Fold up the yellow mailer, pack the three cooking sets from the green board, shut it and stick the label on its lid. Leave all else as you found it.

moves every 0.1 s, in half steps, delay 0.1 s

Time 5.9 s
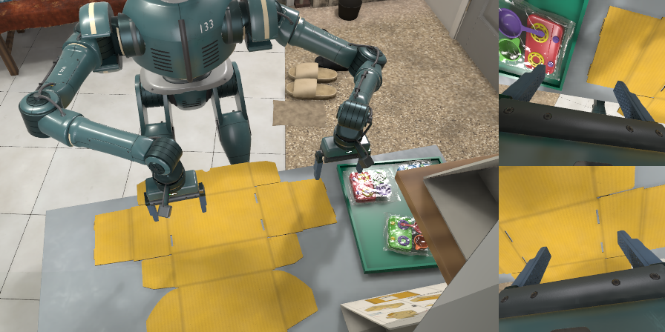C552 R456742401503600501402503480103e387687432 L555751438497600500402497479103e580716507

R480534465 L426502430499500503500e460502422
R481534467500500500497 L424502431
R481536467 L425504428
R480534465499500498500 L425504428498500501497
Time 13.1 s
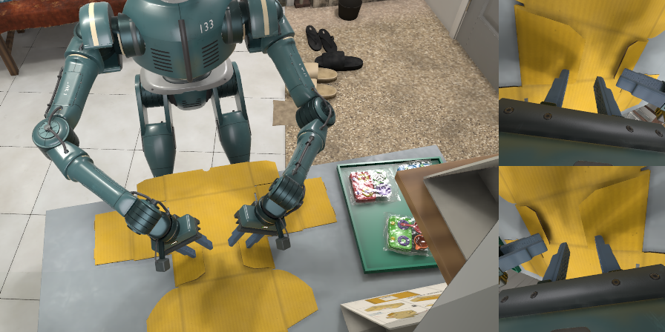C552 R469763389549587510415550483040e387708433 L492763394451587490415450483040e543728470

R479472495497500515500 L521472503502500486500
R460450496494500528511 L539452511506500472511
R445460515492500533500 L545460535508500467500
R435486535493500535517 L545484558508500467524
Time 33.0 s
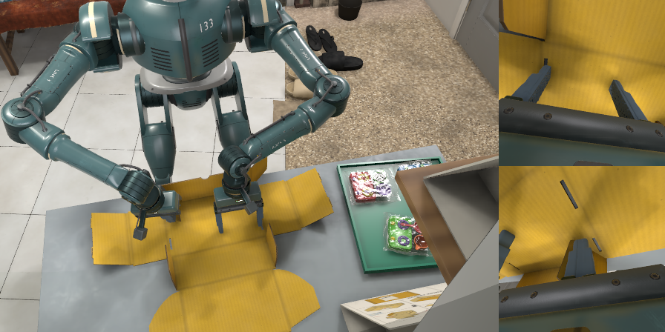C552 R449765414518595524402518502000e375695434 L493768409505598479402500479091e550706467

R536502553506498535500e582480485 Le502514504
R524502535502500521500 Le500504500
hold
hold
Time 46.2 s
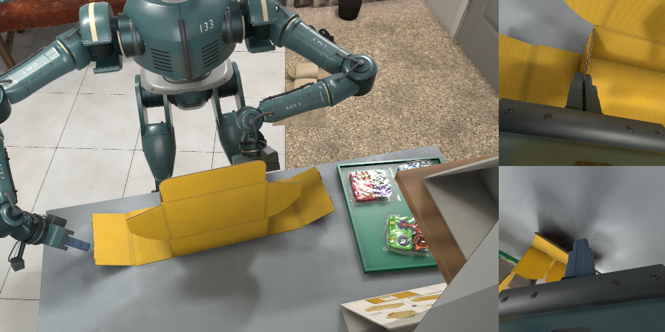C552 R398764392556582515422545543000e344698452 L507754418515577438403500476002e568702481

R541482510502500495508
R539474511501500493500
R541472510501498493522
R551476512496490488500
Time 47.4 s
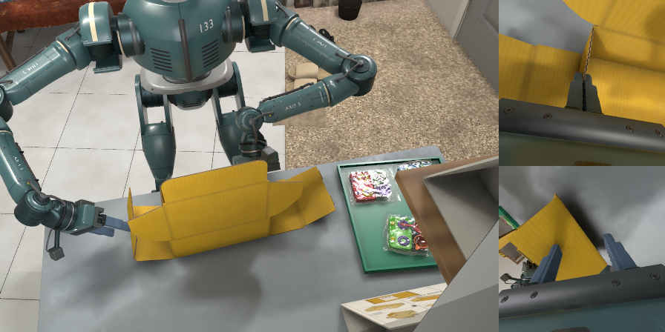C552 R421753398568571517427566516069e345698451 L507754418516577438403500475002e568702481

R544484511491488491520
R541488510492490493500
R541490510492490493496
R542492512493492495500
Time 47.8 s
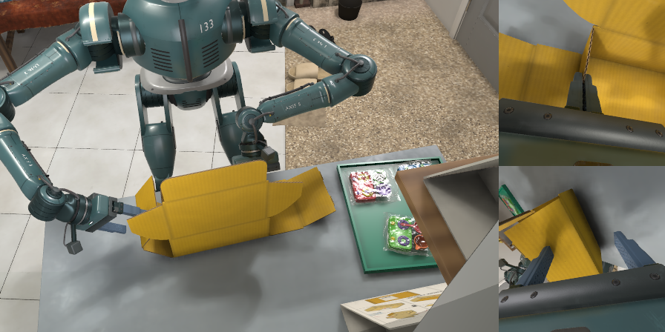C552 R431749401571567519431572503094e347698449 L507754418516577438403500476002e568702481

R542494512492492497483
R542496512493492499500
R544496511491492500494
R541496510484488504500
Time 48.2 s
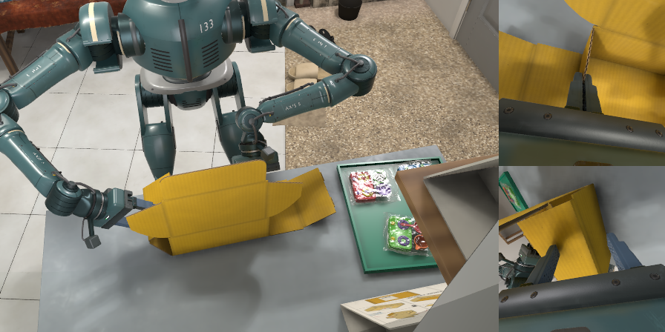C552 R440747403572567519433574495070e350699447 L507754418516577438403500476002e568702481

R539496511480484510494e526478480
R534496510484488517500
R529498508490496521500
R521500505495500521500
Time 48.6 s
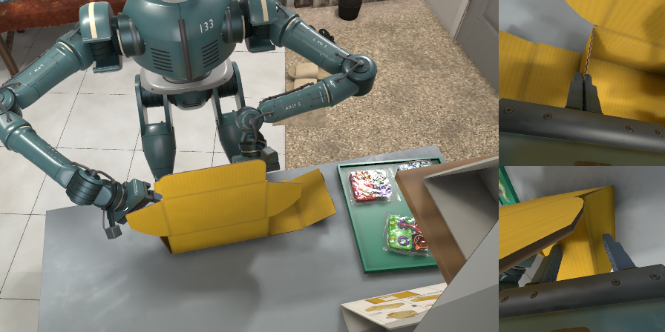C552 R448746405564575517427566481063e355695443 L507754418515577438403500476002e568702481

R513504504495500521495
R508516503495500525500
R503526501495500530492
R498530501491500531500
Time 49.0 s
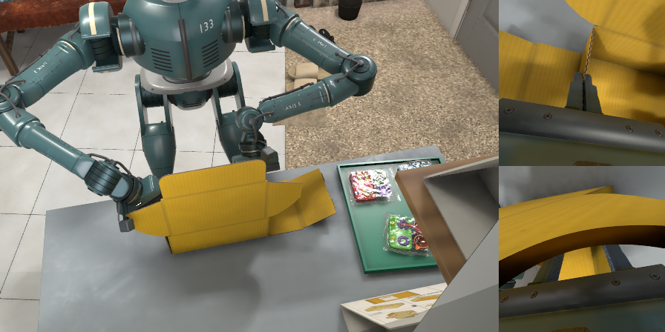C552 R451748406550586513417552479055e361690440 L507754418515577438403500476002e568702481

R496534500491498531489
R495530498491498531500
R492526497492500533490
R492524497491500531500
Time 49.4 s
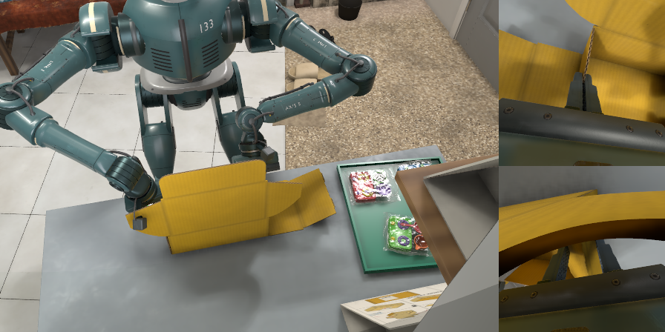C552 R450753406529596507408530475037e369685436 L507755418515577438403500476002e568702481

R494526496491500531490e550478488
R488526495491500531486e551478490
R486524494493500530490
R488522495496500518490
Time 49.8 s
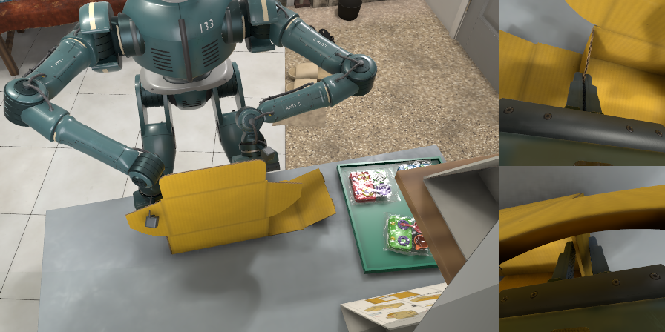C552 R448757406506600501403506475019e379680434 L507755418515577438403500476002e568702481

R492516497499500507500
L500508500
R496514497
R494534496
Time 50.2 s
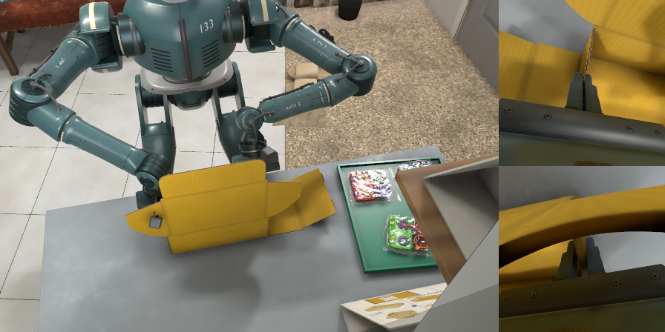C552 R447758405500600500403500475014e383679433 L507755418515577438403500476002e568702481

R492552497500500500493
R493544499500500500486
hold
hold
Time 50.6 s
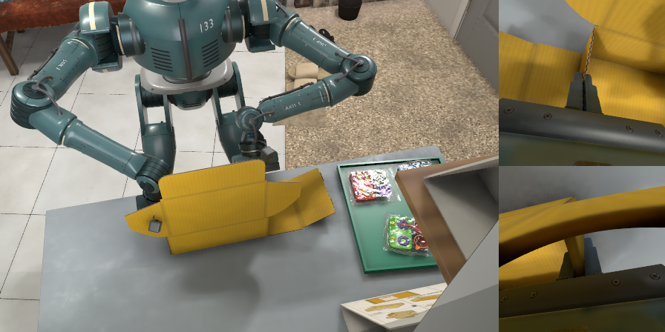C552 R447762405500600499403500476009e383681433 L507755418515577438403500476002e568702481

hold
hold
R500540500503496501507
R502552499
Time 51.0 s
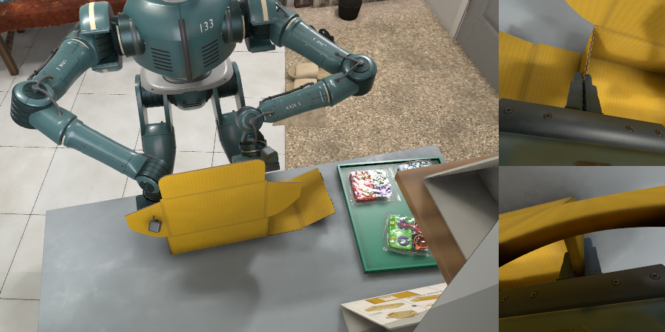C552 R447762405500600499403500476009e383681433 L507755418515577438403500476002e568702481

R502558499502496499507
R501540502
R501538502
R501540502
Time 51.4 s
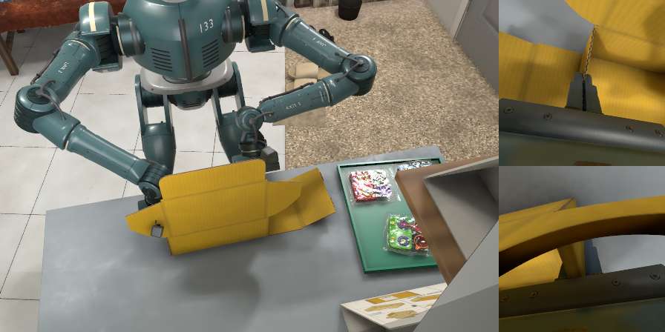C552 R447767404500600499403499476010e384684432 L507755419515577438403500476002e568702481

R501540502
R499536503503496501510
R497526504502496499504
R497514504502498499510
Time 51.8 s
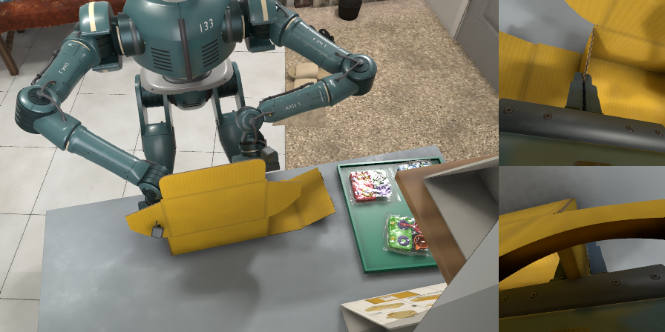C552 R447768404500600499403500475019e384684432 L507755419515577438403500476002e568702481

R496504505
R496494505
R497494504
hold
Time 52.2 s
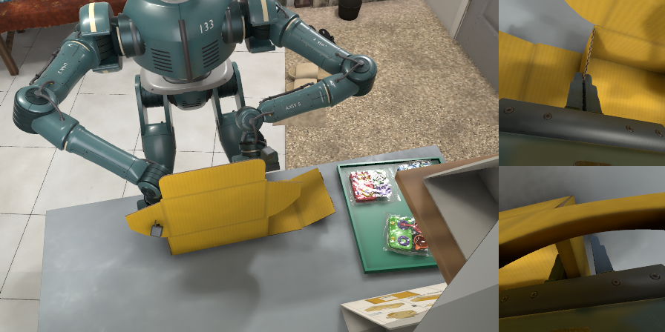C552 R446767405500600500403500475028e383684432 L507755418515577438403500476002e568702481

hold
hold
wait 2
R500500500500500500472 L501508497503500501520
hold
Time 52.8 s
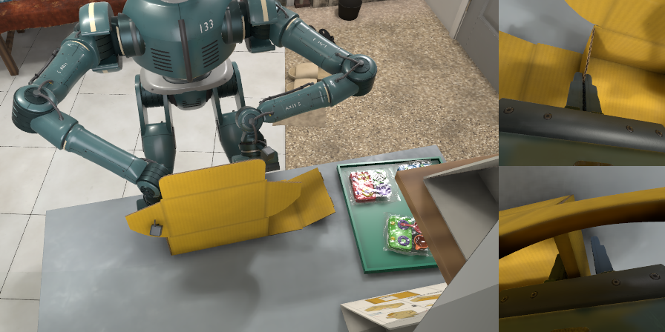C552 R446766405500600500403500474028e383684433 L507755418515577438403500476002e568702481

hold
L500500500
hold
hold
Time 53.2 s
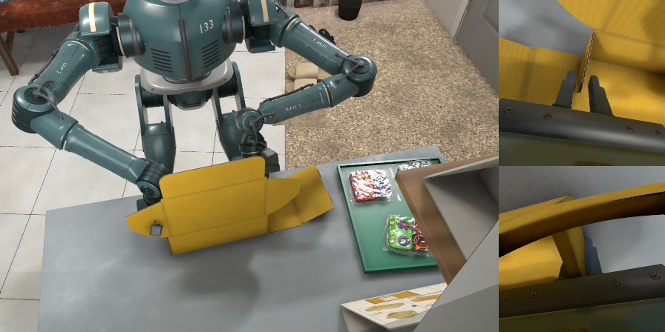C552 R446766405500600500403500475009e383683433 L507756418515578439403500476022e568702481

R500504500 L497482513
R500508500 L492448538502498499500
L491438556508494498493
L497456560521488498500
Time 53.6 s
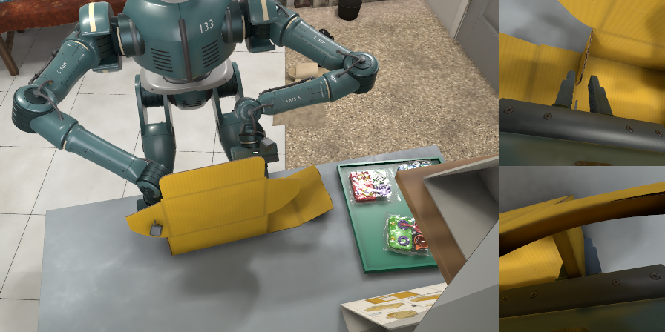C552 R446766405500600500403500475009e383684433 L506748424516579440403501475022e568700482

R500508500 L501474560530484498489e488472486
L502482562532480497500e486474480
Re502504499 L499488564534480496500e484480481
Re500504500 L494494568534482496500e481474480
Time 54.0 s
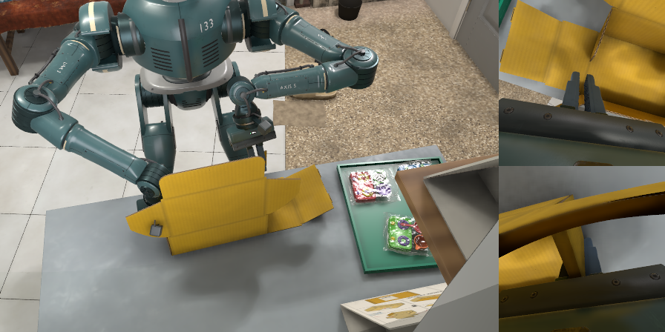C552 R446766405500600500403500475009e383683433 L506743435522588457406507466009e567694479

L490502577534480496491e479456481
L483512585534480496500e474446480
L483536573528484497500e477470480
L490570546517490498500e482510482
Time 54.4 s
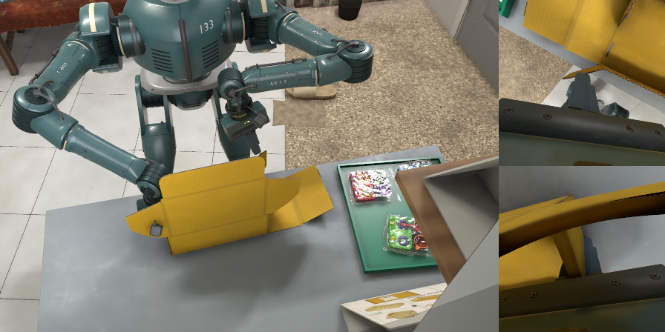C552 R446766405500600500403500475009e383684433 L503744454529595486413520455000e562686475

L497594520509494500500
L498602505
L498578501
L500538500
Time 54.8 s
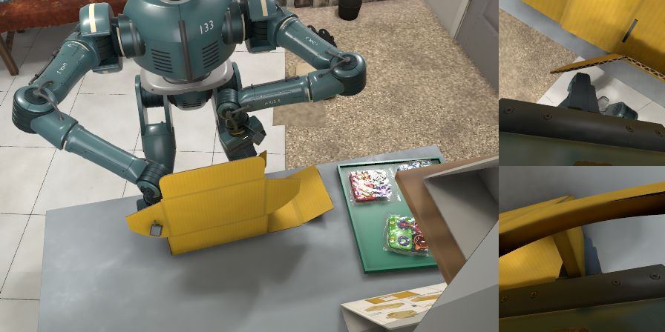C552 R446766405500600500403500475009e383684433 L502764458530595493415523453000e559693472

L500508500
hold
hold
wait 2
L500498500
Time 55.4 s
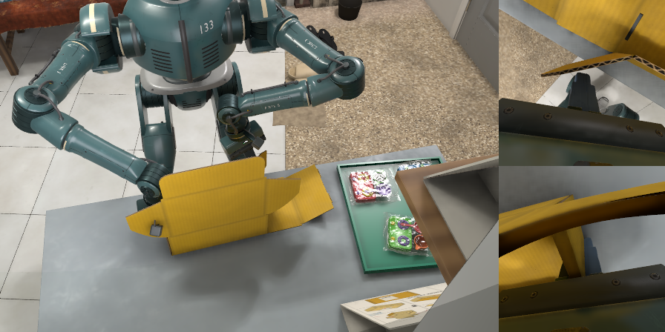C552 R446766405500600500403500475009e383684433 L502766458530595492415523453000e559696472

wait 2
L499500498
hold
L502500499
L507500496493500504500
L514500493486500507500
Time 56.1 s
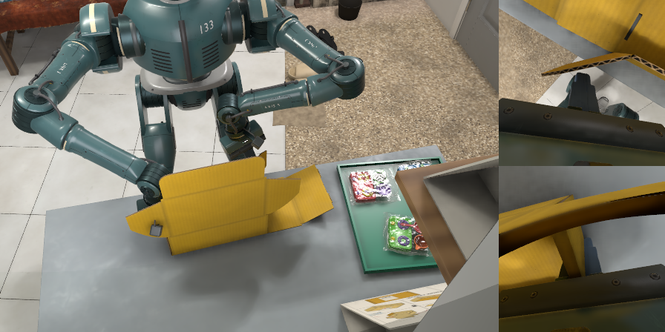C552 R446766405500600500403500475009e383684433 L502766458530595492415523453000e559695472

L518500491484500508500
L520498490484500508500
L525498487486500512500
L530498485487500514500
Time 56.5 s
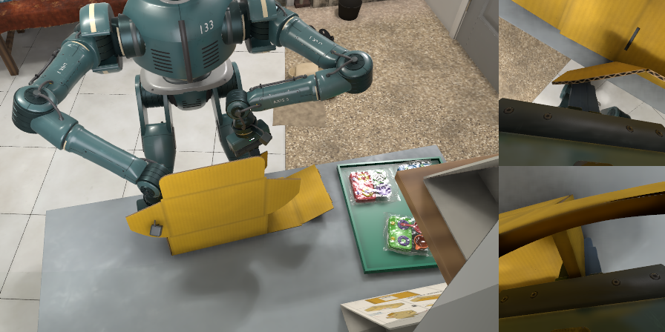C552 R446766405500600500403500475009e383684433 L506765457524595481414513451000e565695478

L532500484488500515500
L529500483488500517500
L525500478491500518500e533492555
L516500474496500518500e524494544
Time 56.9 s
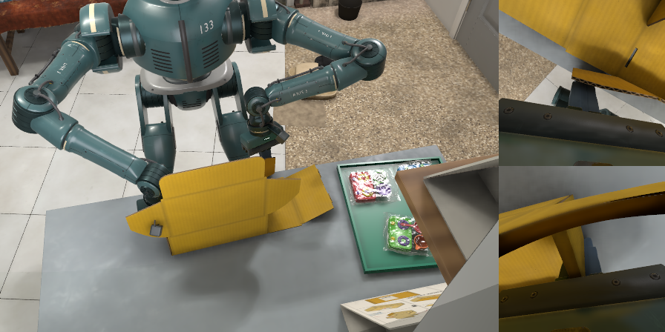C552 R446766405500600500403500475009e383684433 L512765453513595472413498451000e575696491

L512500471496500518500
L510500470497500520500
L502500459502500526500
L490500445509502531500
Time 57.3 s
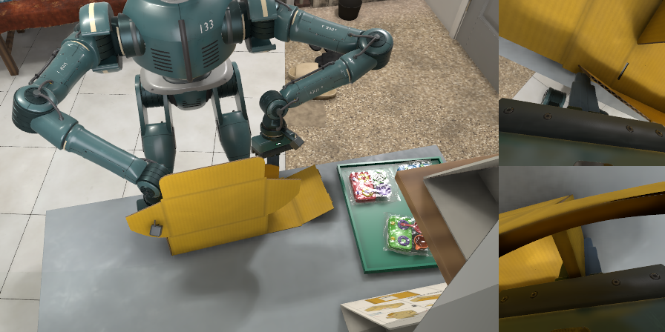C552 R446766405500600500403500475009e383684433 L516765447500595469414484451000e580695500

L480498438516504532500
L471496438522508529500
L463498440525510523500
L459500447528510515500
